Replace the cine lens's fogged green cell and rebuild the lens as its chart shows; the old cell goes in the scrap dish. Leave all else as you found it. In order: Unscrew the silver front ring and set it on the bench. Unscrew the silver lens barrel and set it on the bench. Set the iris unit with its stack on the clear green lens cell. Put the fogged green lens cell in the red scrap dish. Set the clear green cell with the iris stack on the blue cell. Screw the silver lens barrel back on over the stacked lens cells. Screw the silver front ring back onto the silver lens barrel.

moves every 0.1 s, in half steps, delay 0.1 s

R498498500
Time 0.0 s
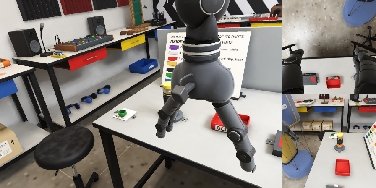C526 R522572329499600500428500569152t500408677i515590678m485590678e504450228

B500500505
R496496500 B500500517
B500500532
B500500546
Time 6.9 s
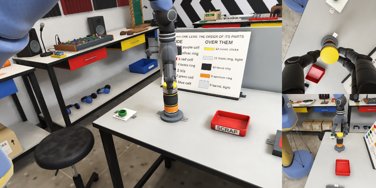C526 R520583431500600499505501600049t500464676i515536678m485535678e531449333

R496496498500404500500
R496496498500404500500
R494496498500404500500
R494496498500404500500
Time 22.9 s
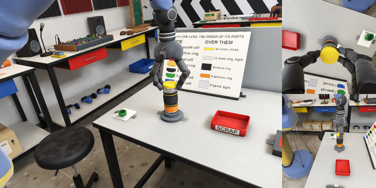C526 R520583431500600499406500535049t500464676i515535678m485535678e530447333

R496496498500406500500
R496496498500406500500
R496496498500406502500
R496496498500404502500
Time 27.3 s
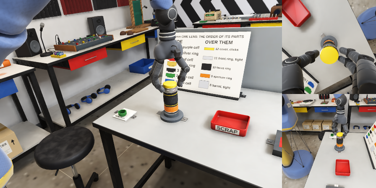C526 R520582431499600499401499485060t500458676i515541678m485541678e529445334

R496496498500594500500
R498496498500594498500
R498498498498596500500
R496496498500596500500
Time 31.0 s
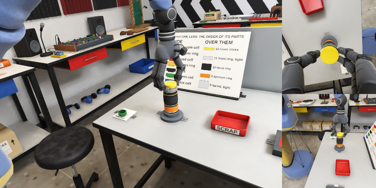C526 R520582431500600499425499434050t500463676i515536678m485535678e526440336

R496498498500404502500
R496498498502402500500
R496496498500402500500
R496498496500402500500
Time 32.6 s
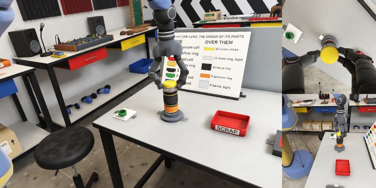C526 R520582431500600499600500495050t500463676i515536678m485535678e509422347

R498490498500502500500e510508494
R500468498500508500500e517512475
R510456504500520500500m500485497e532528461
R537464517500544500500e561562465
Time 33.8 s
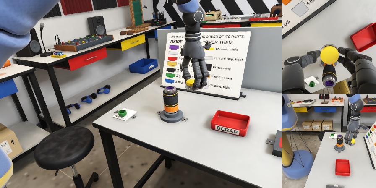C526 R547590442498600499524499403050t500463676i515536678m485535678e530449346

R514586505500584498500
R504576504502570498500e519552523
R500564500502550498500e515542519
R498546498502526498500
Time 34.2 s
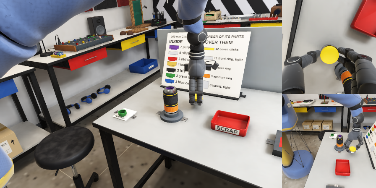C526 R550609444499600499467498406050t500463676i515536678m485535678e536463351

R498530498
R496512500
hold
hold
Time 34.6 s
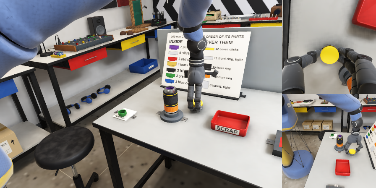C526 R550614444499600499460499408050t500464676i515536678m485536678e537467352

R498500498t500517496i500486497m500486497
Rt500508499i500493499m500494499
R498498498t500499500i500501500m500501500
Rt500498500i500502500m500502500
R498496498t500497500i500503500m500503500
R498490498t500497500i500503500m500503500
R498468500
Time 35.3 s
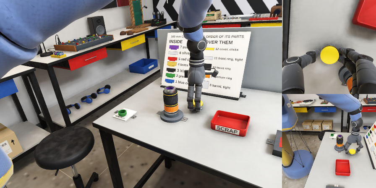C526 R550614444499600499460499408056t500460676i515539678m485539678e537467352

R496446500500506500500m500502500
R494432498500540500500t500499500
R494432496498576500500
R494438496498594500500t500499500e507508476
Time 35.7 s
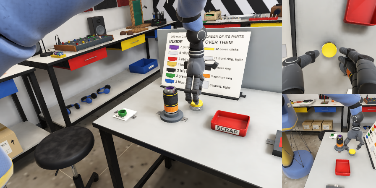C526 R550603444499600500442499419059t500459676i515541678m485541678e536463348

R490444494498598500500e509514478
R486448493498596500500e507510480
R482452493498594500500e505506484
R478458491498592500500e505508486
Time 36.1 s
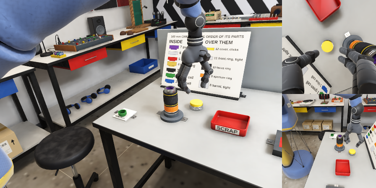C526 R548592443499600500402499478060t500458676i515541678m485541678e538464341

R476460491498592500500e505508486
R473464487498592500500e505510486
R469468485498590500500e505510486
R467472485498588500500e505510486
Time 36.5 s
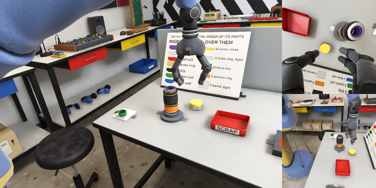C526 R542584440500600500411500547060t500458676i515541678m485541678e539465336

R465476485498588500500e507512484
R465478483500588500500
R461480482500588500500
R459484482498586502500
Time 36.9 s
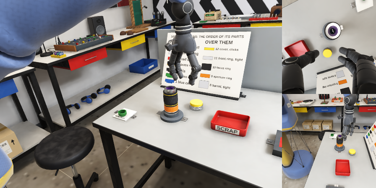C526 R535579437500600500460500592060t500458676i515541678m485541678e540467332

R459488484498584502500
R459492484500580500500e500496490
R459494482500580500500e498492490
R459500480500582502500
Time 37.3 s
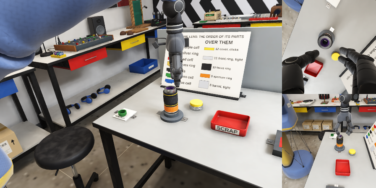C526 R527578434500600500522500598060t500458676i515541678m485541678e540467329

R459510480500582502500
R469524485498558500500
R486532495498524500500e496492510
R496526500e494486508
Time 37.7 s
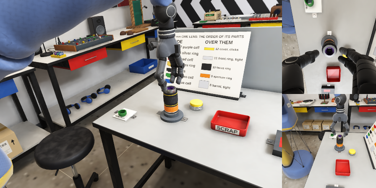C526 R520582430500600499565501576060t500458676i515541678m485541678e541468328

R498510500
hold
R498498498502500500500
hold
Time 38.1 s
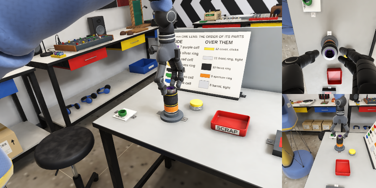C526 R520584430500600499566501575060t500458676i515541678m485541678e540465330

hold
R496496498500496500500t500501501i500498500m500498500e498496502
R496496498500492500500t500509501i500490500m500490500e494488502
R498496500500492500500t500512500i500488500m500488500e494486504
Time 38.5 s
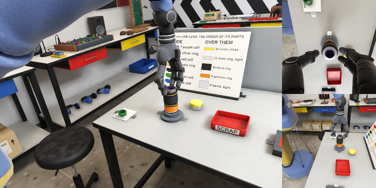C526 R520584430500600499564501577058t500459677i515540678m485540678e539465329

R498496500500494500500t500513500i500488500m500488500e494486504
R498496498500494500500t500503499i500498499m500498499e496490502
R498498498500494500500t500507497i500495498m500495498
R498498498500494500500t500515494i500488496m500489496
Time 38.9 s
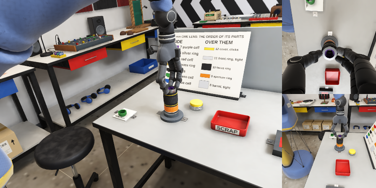C526 R520584430499600499560501580041t500468677i515532678m485531678e538461330

R498496498500496500500t500520493i500484495m500484495
R498496498500496500500m500485496e506512498
R498496500500488500500t500520494i500483496m500484496e508518496
R498496500502456500500
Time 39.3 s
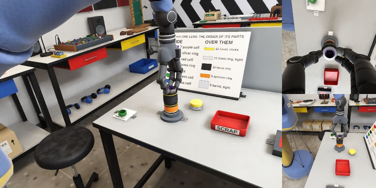C526 R520585430499600499557501582038t500470676i515531677m485530677e538462330

R498496498502422500500
R496496500500408500500i500482495m500486496e496490506
R496496500500404500500
R496498500500402500500
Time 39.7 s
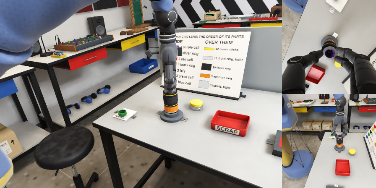C526 R520584430499600499505501600036t500471676i515530678m485528677e538461330

R496498498500404500500e496492504
R496496498500404500500
R496498498500404500500
R494498498500404500500
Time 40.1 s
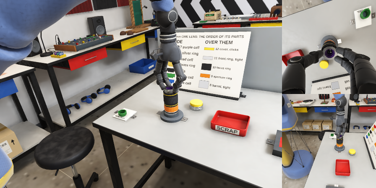C526 R521584431499600499438500578036t500471676i515530678m485528677e536458331

R494498498500404500500
R494498498500406500500e496492504
R494498496500406500500
R496498496500404500500
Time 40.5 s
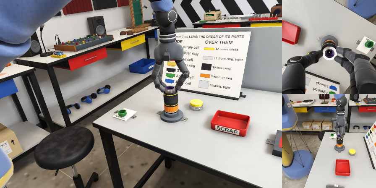C526 R521584431500600499402500518036t500470676i515530678m485528677e534454332

R496498496500404500500
R496498496500406500500
R496498496500406500500
R496498496500404502500
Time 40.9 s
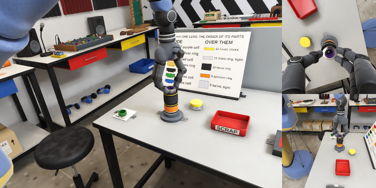C526 R520584431500600499414500449036t500470676i515530678m485528677e531449334

R496498496500402502500e494490506
R498498496500402500500
R498498496500400500500
R496498496500400500500
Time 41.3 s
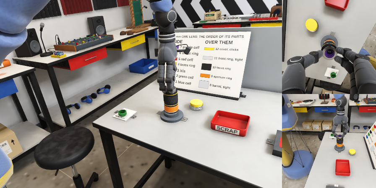C526 R520584431499600499471499404036t500470676i515530678m485528677e529445335

R498498496500400500500
R498498496500400500500
R498498496500402500500
R498498496500402500500
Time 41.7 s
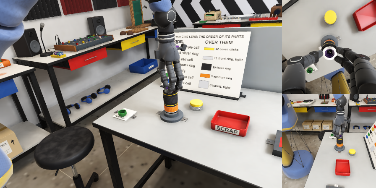C526 R520584431500600499544499410036t500470676i515530678m485528677e525439338

R498498498500400500500e486484511
R498498498500400500500
R498498498500400500500
R498498498500412500500
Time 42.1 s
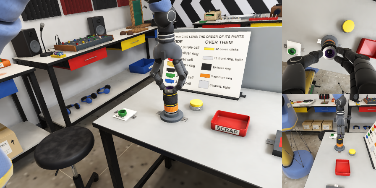C526 R520584431500600499593500464036t500470676i515530678m485528677e521434340

R498498500500450500500
hold
hold
R498498498500498500500t500517495i500485496m500488497e514516495
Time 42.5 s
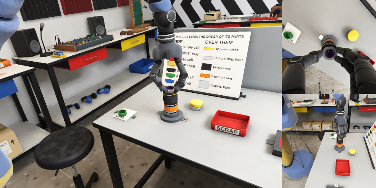C526 R520584430500600499600500495036t500470676i515530678m485528677e518430342

R498498498500494500500t500508498i500493498m500495499e520520489
Rt500499500i500501500m500501500
Rt500498500i500502500m500502500
R496498500500506500500t500498500i500503500m500503500e514516495
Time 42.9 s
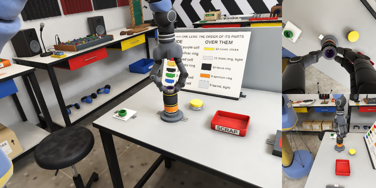C526 R520584430500600499600500498039t500469676i515531678m485529678e520432341

R496498500500518500500t500497500i500503500m500504500e522526489
R498498498500548500500t500497500i500503500
R500496498500578500500m500502500
R498494502500592500500t500498500m500502500
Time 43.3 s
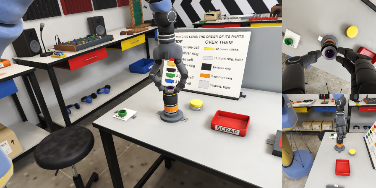C526 R520584430499600499596501472046t500466676i515535678m485533678e522436339

R498496500500596498500
R498498500500596498500e524534493
R498498498500596500500t500499500m500501500
R498498500500596500500
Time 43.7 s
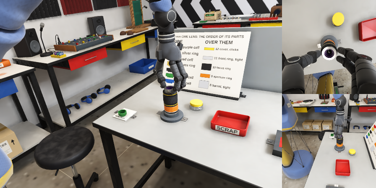C526 R520584431500600499553500415048t500464676i515535678m485535678e526441336

R498498500498596500500
R498496500498592500500
R498496500500590500500e508512498
R500498498500590498500
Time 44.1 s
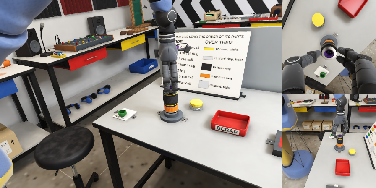C526 R520584431499600499485499401049t500463676i515535678m485535678e530446335

R500498498500592498500
R498498498500594500500
R498496498500594500500
R498496498500594500500
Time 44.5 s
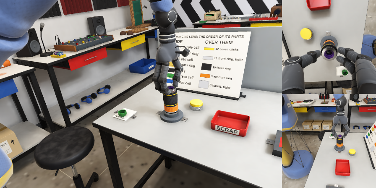C526 R520584431499600499424499435049t500463676i515535678m485535678e531449333

R498496498500596500500
R498496498500596500500e514528495
R498496498498596500500
R498498498498596500500
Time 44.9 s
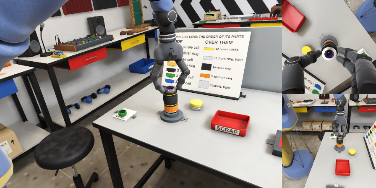C526 R520584431499600500400499502049t500463676i515535678m485535678e534453332

R498498498500594500500
R498498498500594498500e514528493
R496496498500596500500
R496498498500596500500
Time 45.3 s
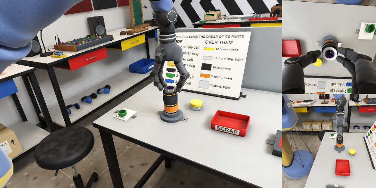C526 R520584431500600499427500568049t500463676i515535678m485535678e536457331

R496496498500594500500
R496496498500594500500
R496498498500596500500e510522498
R496498498500596500500
